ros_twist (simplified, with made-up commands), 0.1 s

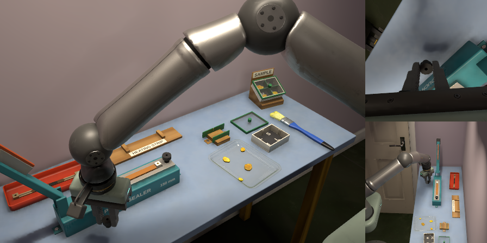R 470 440 53, 7 -5 -100, 71 70 1, 22. Camera -42 614 685, 66 -48 -58, -58 -81 1

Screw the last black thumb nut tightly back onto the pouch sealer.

twist: {linear: {x: 0.065, y: 0.004, z: 0.157}, angular: {x: -0.02, y: 0.12, z: 1.21}}
gripper: {position: 0.011}
